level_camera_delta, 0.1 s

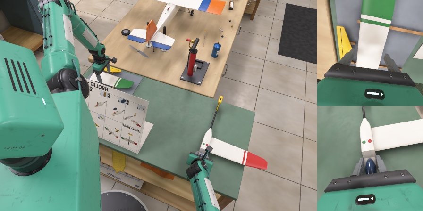R 217 1044 448, 28 70 66, 92 0 -39, 37. L -334 1016 966, 0 100 1, -40 1 -92, 91. Base. Camera 1065, 0 81 58, 100 0 0

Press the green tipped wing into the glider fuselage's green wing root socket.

R500500500500500500488 L501509498499499500500
